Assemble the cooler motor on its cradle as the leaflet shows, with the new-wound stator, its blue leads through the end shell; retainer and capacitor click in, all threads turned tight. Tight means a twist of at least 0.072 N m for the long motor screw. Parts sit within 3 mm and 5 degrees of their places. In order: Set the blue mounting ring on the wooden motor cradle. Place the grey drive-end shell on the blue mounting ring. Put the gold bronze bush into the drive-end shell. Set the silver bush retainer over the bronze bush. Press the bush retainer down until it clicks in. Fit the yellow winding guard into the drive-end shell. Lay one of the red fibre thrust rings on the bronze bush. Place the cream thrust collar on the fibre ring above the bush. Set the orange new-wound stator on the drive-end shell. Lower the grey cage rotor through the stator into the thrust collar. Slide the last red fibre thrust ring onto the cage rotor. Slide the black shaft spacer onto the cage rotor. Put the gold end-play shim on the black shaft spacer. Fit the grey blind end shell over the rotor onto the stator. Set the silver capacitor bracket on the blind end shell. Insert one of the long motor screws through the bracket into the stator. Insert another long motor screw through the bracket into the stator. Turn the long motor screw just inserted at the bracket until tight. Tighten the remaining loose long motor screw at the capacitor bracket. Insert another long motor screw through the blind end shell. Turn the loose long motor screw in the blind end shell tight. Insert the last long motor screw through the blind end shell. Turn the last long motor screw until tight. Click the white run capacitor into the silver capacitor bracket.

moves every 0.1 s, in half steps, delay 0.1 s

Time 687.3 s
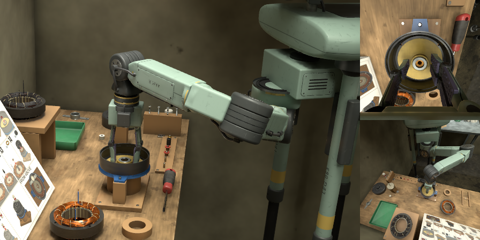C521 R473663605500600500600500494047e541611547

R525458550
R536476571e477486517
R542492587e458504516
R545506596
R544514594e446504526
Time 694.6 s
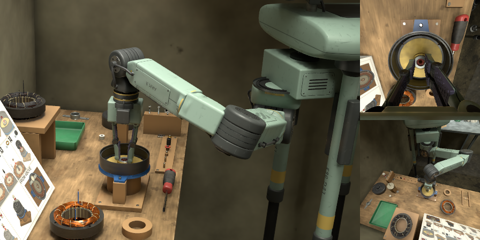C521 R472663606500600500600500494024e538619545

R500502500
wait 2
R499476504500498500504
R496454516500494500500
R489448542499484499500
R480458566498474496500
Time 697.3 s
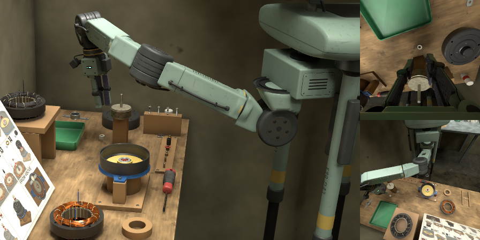C521 R446663695517598494532500595028e487608624

R500580500
R500556500
R500528500
hold
R500500500
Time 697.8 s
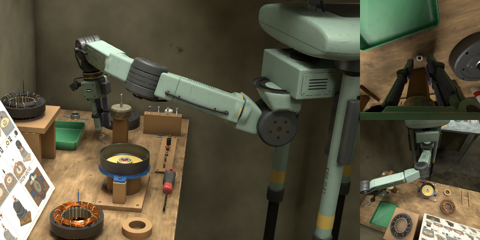C521 R446678694517598494533500595028e484616622

hold
hold
R501516499
R503530497500498500500
R504534496
R503526497
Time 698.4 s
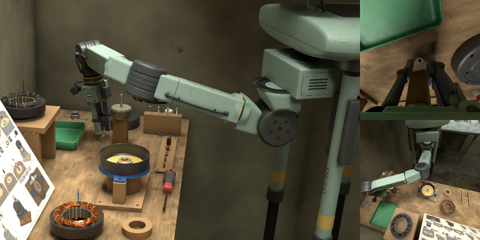C521 R446683694517598494532500595028e484617621

R501514499
hold
hold
R500500500500500500481
hold
hold
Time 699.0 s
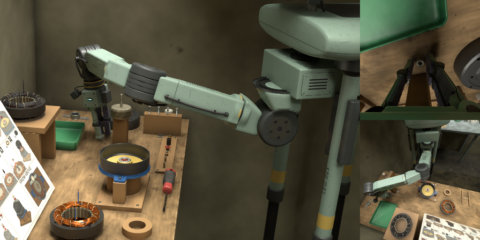C521 R447685694517598494532500595027e483619620

hold
hold
hold
R500500500500500500493
hold
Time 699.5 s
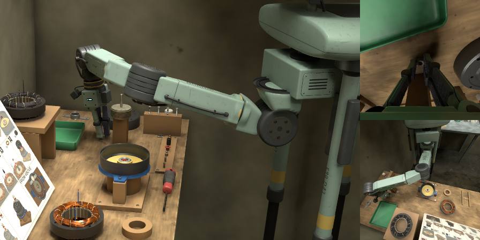C521 R447685694517598494532500595015e483619620

hold
hold
hold
R500474500
R500442500
R500414500
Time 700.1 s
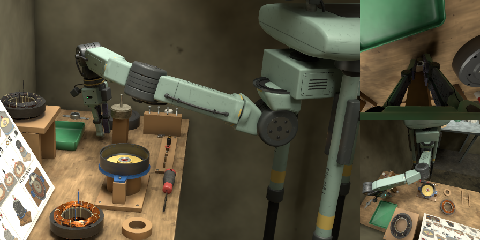C521 R447681694517598494532500595015e484618620

R500400500
R500394500
R501394499
R503396497499502499500
R504404490499506499500
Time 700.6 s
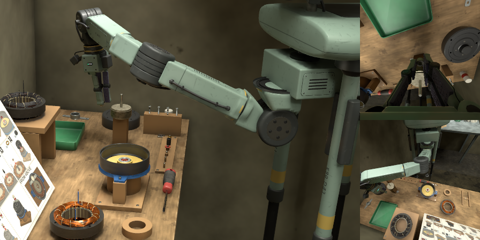C521 R447654693516599495532500595015e488607623

R510430466500516500500
R517456440501526501500
R523484413501536501500
R528498398501542501500
R529508397501544501500
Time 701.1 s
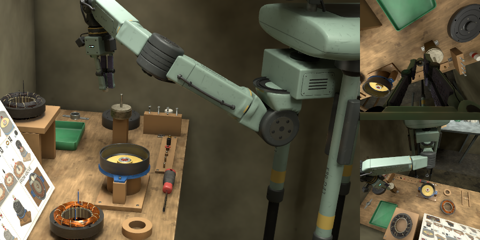C521 R451640679513599492552500585015e492599613

R531514395501546501500
R531518395501544499500
R529518394499544499500
R529518397499544499500
R531520395499546499500
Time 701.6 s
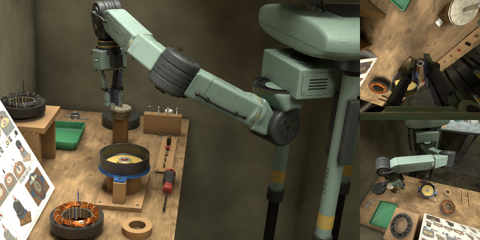C521 R459644651507599489582500557015e502600586

R529520394499546499500
R528520398497544500500
R530520400496544499500
R531520395496544499500e568526429
R528520401497542497500e581504438
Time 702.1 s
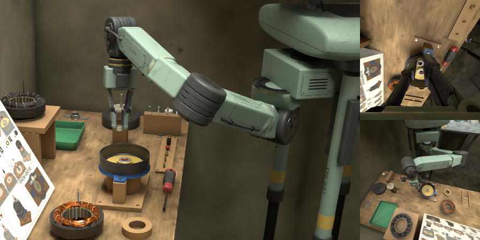C521 R468649623502599485598501518015e516608563

R526522413497536497500e576504450
R519528441496524499500
R509534470499514499500
R502524489499506499500
hold
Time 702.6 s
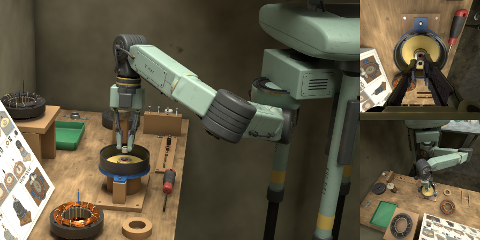C521 R473656606499599483600500494015e532612550

R500500500
hold
hold
R499514499
R499526499
R500526500
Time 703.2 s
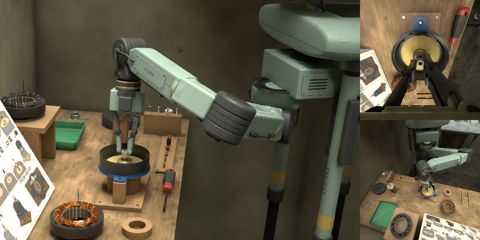C521 R473659606499598483600500494015e532613550

R501516501
R500508500
hold
hold
hold
R500500500500500500510
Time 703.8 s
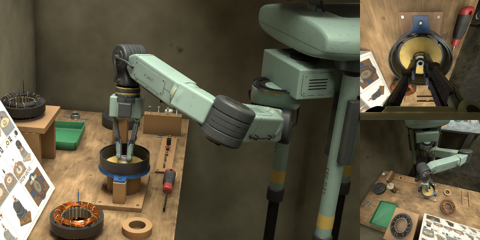C521 R473662606499598483600500494015e532615549

hold
hold
hold
hold
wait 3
R498476493500498500540
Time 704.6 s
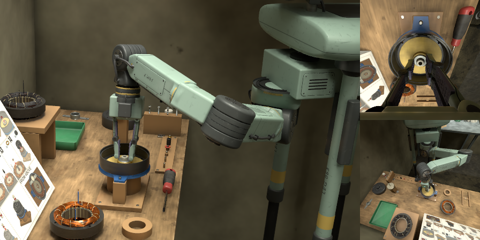C521 R473662606499598483600500494025e532615549

R492456482501498501540
R480460457504494501540e531464499
R467476429507490501540e538472494
R458490413510488501540
R453498406510488501540
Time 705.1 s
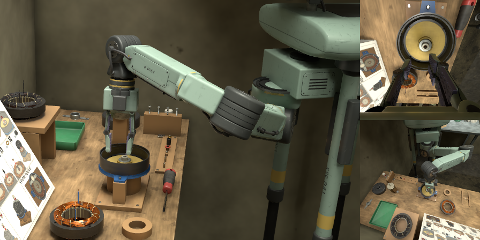C521 R468654597499599486600501498044e537610549

R455502401508486500540
R455504404509486502540
R453512403509486502540
R456526406507488501540
R461548418507490501500
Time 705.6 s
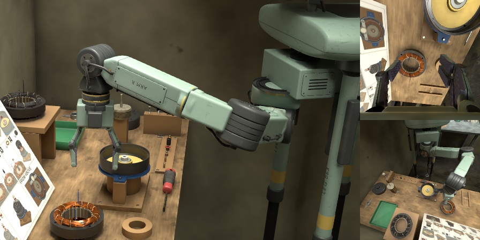C521 R456655571500600496599500511088e539616546

R467566435504490501500
R481564464501494501500
R491554486
R497532497
hold
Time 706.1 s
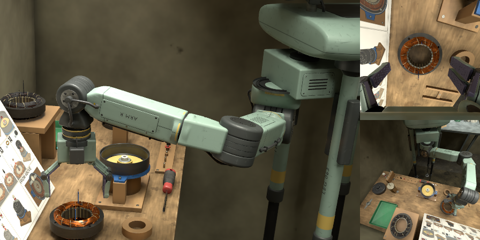C521 R449669556500600500598500518119e537625544

R501500501500500500500
hold
hold
hold
R500520500
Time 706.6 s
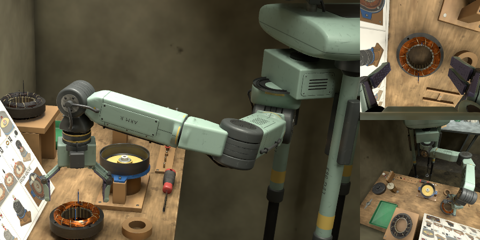C521 R449671556500600500598500517119e538625544

R500540500
R500546500
R500536500
R500520500
hold
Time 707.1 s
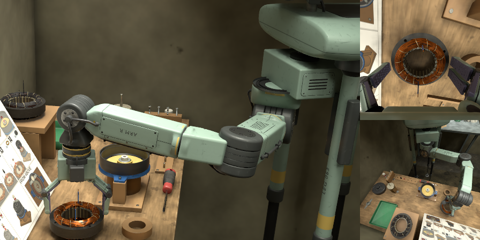C521 R449680556500600500598500517119e538629543

hold
R500500500500502500461
hold
R500500500500500500500
hold
hold
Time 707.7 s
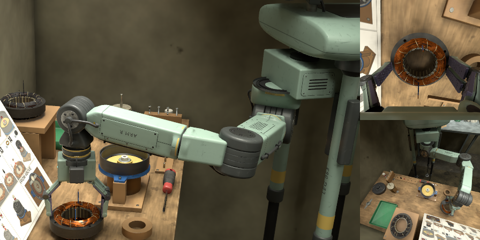C521 R449680556500600500599500517109e538630543

hold
hold
hold
hold
hold
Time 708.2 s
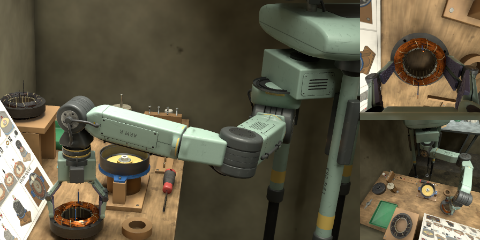C521 R449680556500600500599500517102e538630543

R502480504
R505456510
R509422522
R517398535
R520384543
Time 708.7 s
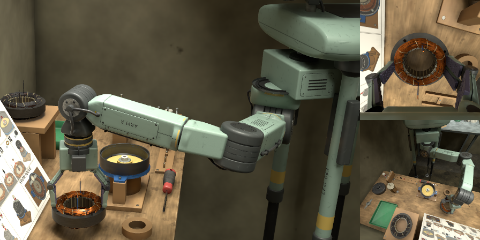C521 R451671559500600500599500517102e538626543

R520390543
R519412536
R515436530500498500500
R515450530
R519458539
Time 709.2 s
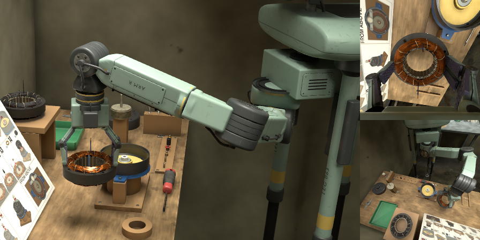C521 R455651569501600500598499518102e539615546

R529468560
R539480579
R543488589500498500500
R545488593
R543488589
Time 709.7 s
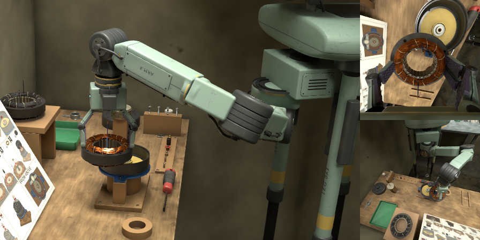C521 R464647589500600500598500519102e541610547

R539488582
R531490561
R520492540
R508492518
hold
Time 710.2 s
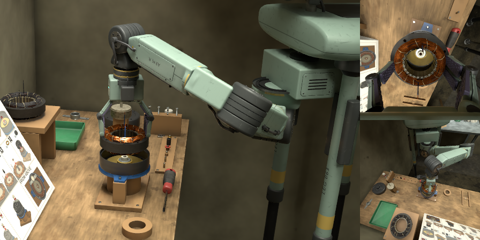C521 R472647605500600500598500519102e540607549

R500488500500498500500
hold
hold
hold
R503498500
R503508500
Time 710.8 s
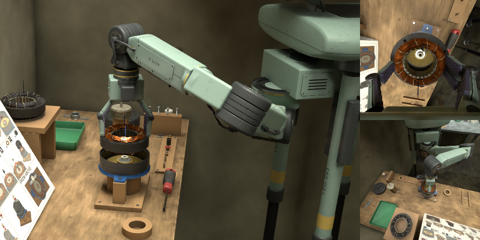C521 R472648605501600500598499520102e540607549

R503514500
R503512500500502500500
R503506500
R503500500
hold
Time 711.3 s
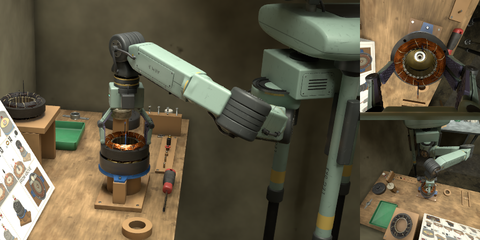C521 R473653605501600500598499519102e540610548

R500490500
hold
hold
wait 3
R504486501
hold
